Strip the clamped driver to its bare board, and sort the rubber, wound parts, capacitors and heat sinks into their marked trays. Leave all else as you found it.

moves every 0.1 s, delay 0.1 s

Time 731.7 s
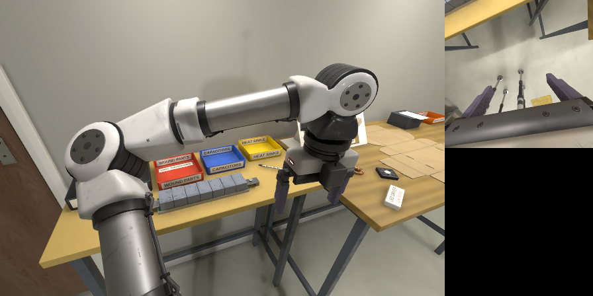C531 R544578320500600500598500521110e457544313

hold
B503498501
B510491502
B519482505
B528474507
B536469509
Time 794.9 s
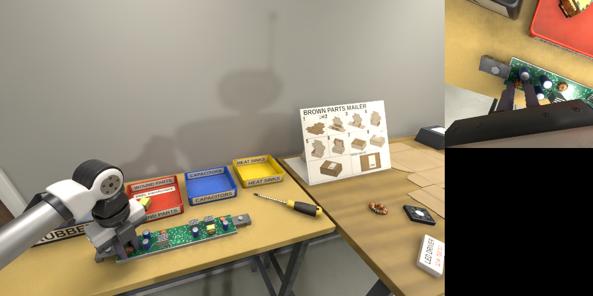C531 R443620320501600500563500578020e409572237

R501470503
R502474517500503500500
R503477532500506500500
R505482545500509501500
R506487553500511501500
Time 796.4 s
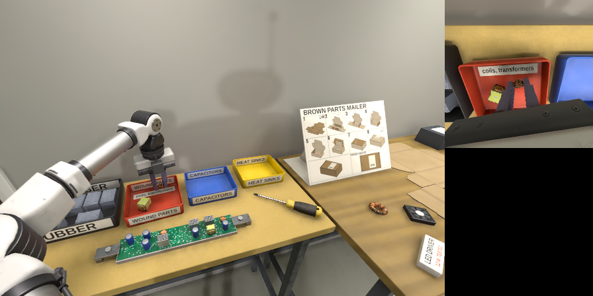C531 R449616373500600500588500548020e420570288

R500512500500500500509
hold
hold
hold
hold
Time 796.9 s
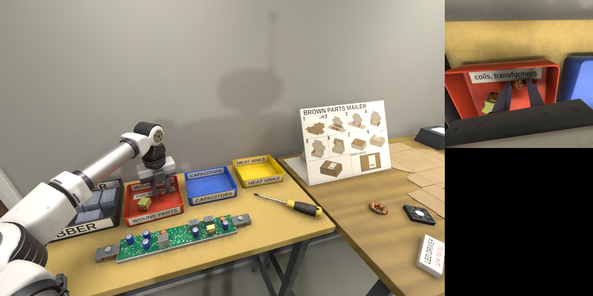C531 R449623373500600500588500547029e419573288

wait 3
R500490500
R500481500
R500475500
R500476498
R498479487500501500500
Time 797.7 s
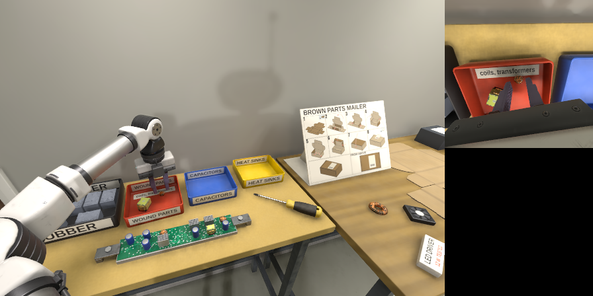C531 R449616373500600500588500547029e420570288

R496483475500503500500
R493487462500505500500
R492490454500507500500
R491494449500507500500e485489451
R490498447499507500500e488484446
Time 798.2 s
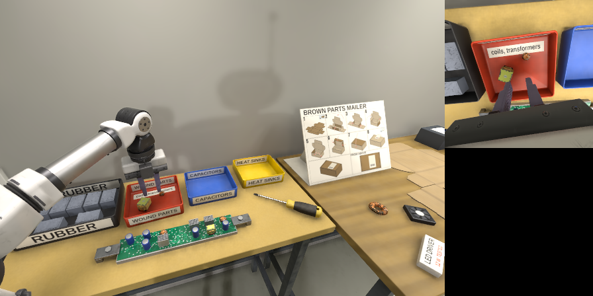C531 R446607358500600501591500541029e415566275

R491501447499507500500e490492447
R492505450499507499500e491504451
R493509458499506499500
R494513467499505500500
R497517481
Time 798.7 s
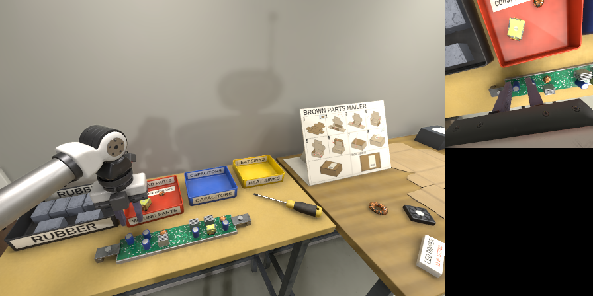C531 R442609332500600500595500530029e410564248

R499520494
R500519500
R500514500
R500507500
hold
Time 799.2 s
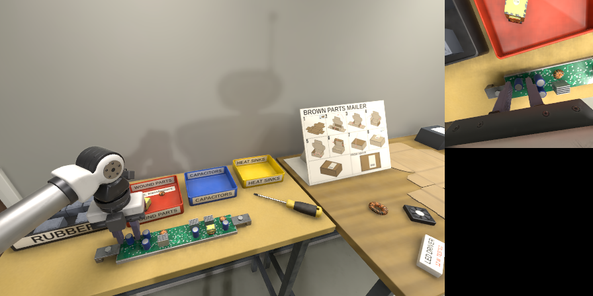C531 R441617327500600500596500528029e409569243

hold
R500500500500500500471
hold
hold
hold
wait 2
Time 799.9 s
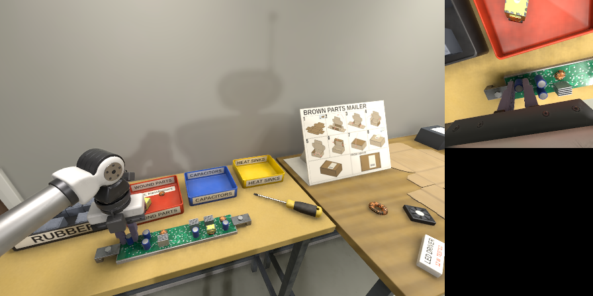C531 R441618327500600500596500528017e409570244

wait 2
R500494500
R500487500
R500476500
R502473502
R511475511
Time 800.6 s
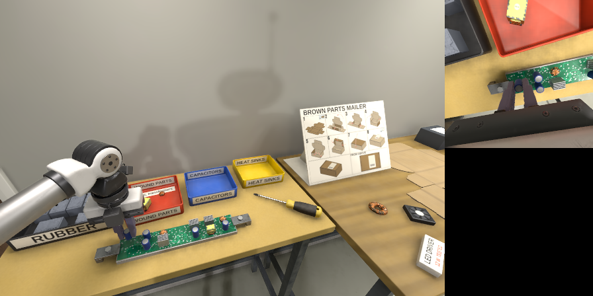C531 R441612328500600500596500528016e409567244

R521478522
R531482532
R537486538
R539490541
R540493542
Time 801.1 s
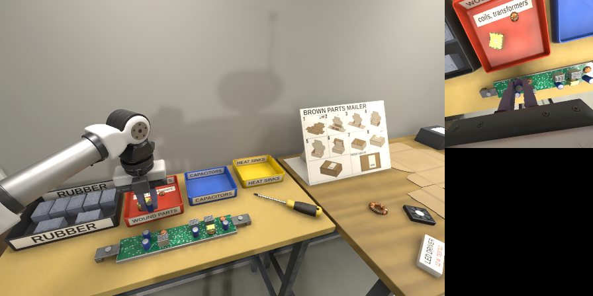C531 R455602342500600499596501528016e413559261

R540497542e522490550
R540500542
R540505541
R538510539
R533516534
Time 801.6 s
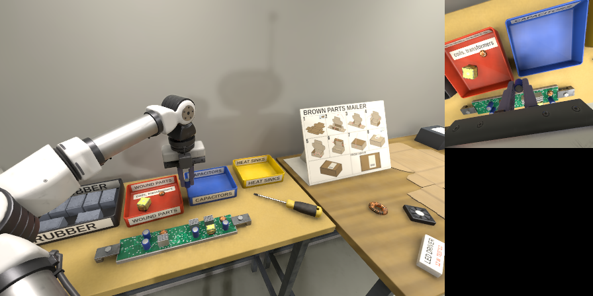C531 R476602364500600499596501528016e425555288

R526523527
R514532516
R504537506
R500532500
R500522499501500500511
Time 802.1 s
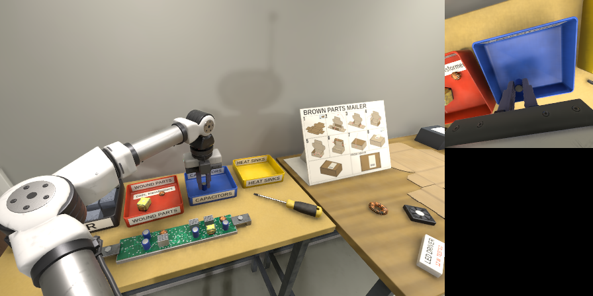C531 R486616374500600499596500528016e432562301

R500511499
hold
hold
hold
hold
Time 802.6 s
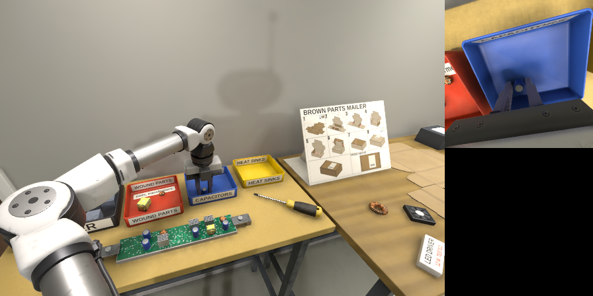C531 R486621374500600500596500528027e431564301

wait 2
R500484500
R499469499
R493467489
R486474478
R478482468
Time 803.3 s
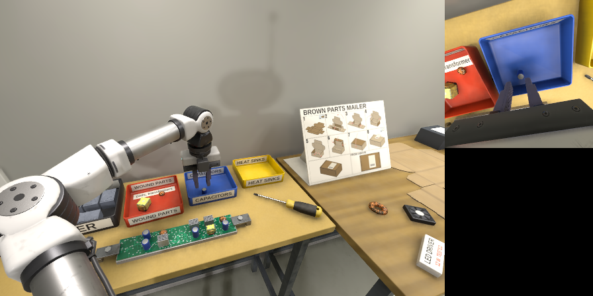C531 R483610371500600500596500528027e431560299

R474487461
R470492455
R469496452
R468501451
R468504452e480505445
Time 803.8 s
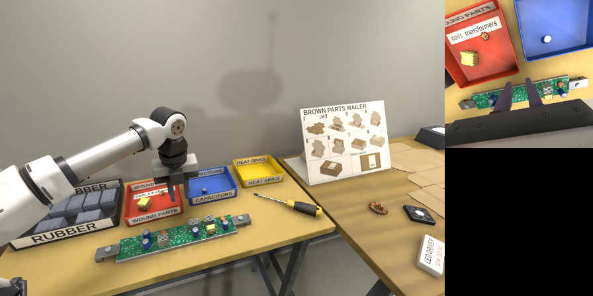C531 R469604348500600501596500528027e418557277

R470507454e484507446
R472509457e487510448
R476512464e491512457
R482515472e494512466
R490519485
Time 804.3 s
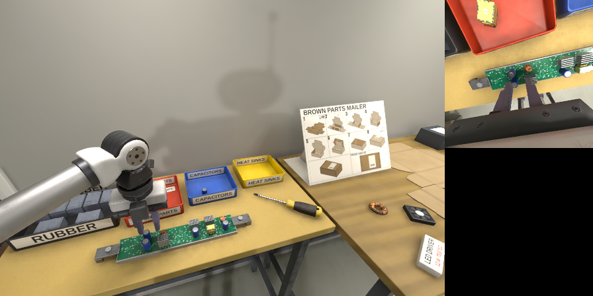C531 R455609326500600501596500528027e410562250

R496520495
R500518500
R500514500
R500508500
R500502500
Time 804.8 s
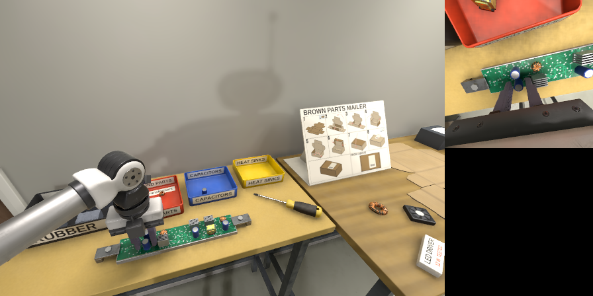C531 R453618324500600500596500528027e409567245

hold
R500500500500500500472
R500500500
hold
hold
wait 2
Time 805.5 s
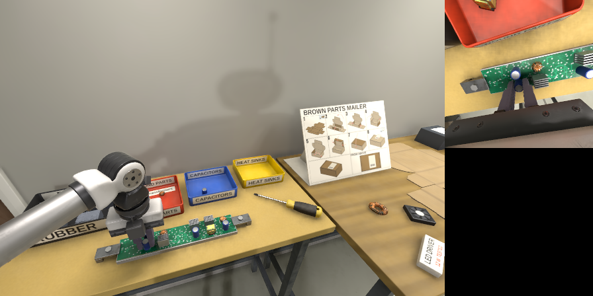C531 R453618324500600500596500528016e409567245

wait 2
R500494500
R501487500
R501476500
R501471502
R507475514
R515478527
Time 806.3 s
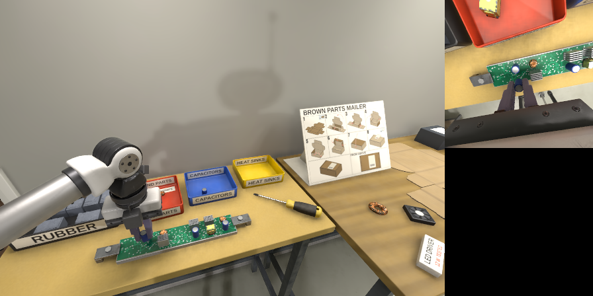C531 R453609325500600500596500528016e410564245

R522482539
R525486546
R527490549
R528493550
R528497551
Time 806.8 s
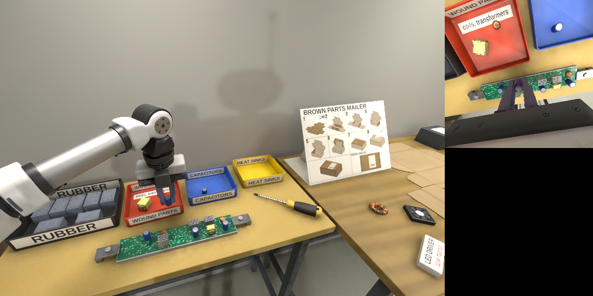C531 R466601347500600499596500528016e416556269

R528501551
R527506551
R526510548
R522517542
R518524533
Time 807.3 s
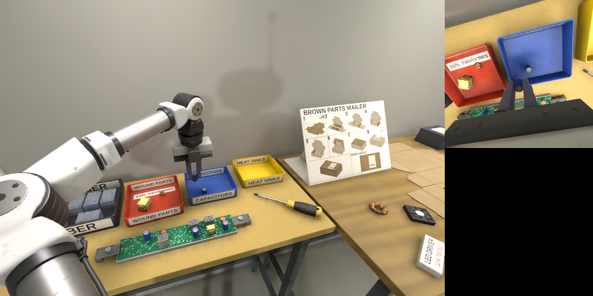C531 R480603373500600499596500528016e430556296

R510532519e509513516
R503537507e499515505
R499533501e495514500
R499524500500500499513
R499512499
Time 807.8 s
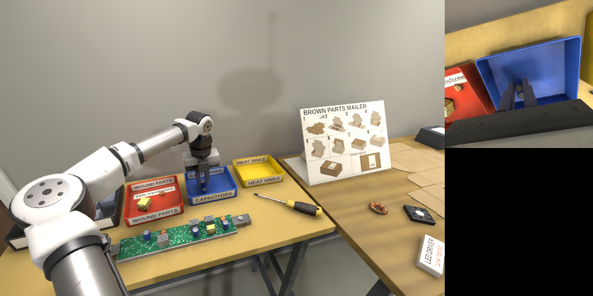C531 R484619380500600500596500528016e434563304

R500504499500500500500
R500500500
hold
hold
hold
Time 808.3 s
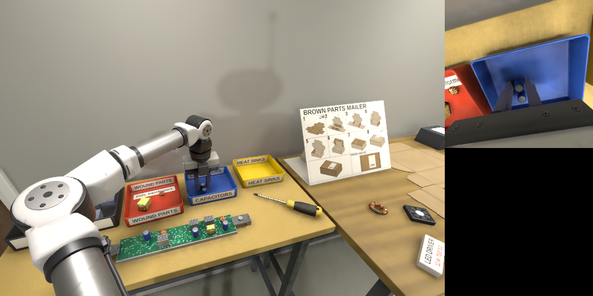C531 R484621380500600500596500528029e433565304

hold
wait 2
R500484500
R499469498
R493466489
R486474478
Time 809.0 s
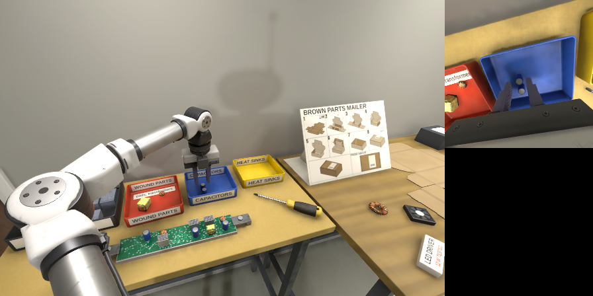C531 R483612379500600500596500528029e434562304

R478482468
R474487461
R471492456
R469496453
R468501451
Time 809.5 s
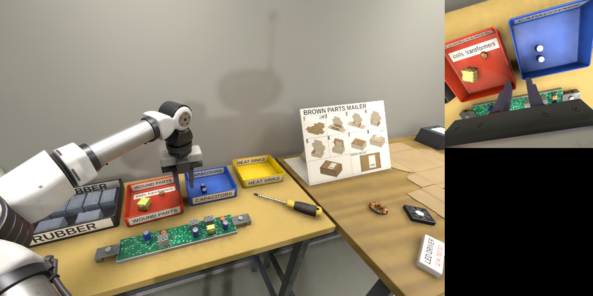C531 R471605360500600501596500528029e423557287

R468504451
R469506454
R471509458
R476513464499501500500
R482515472
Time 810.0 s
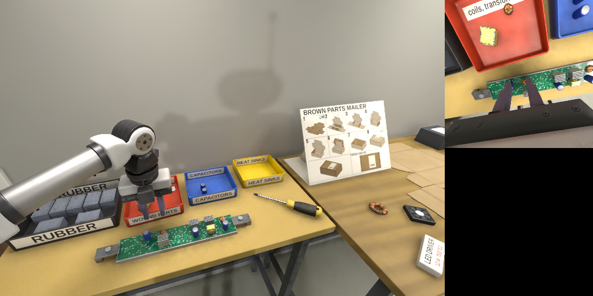C531 R455607336500600501596500528029e412560259

R490518484
R496520495e498506493
R500519500
R500514500
R500508500
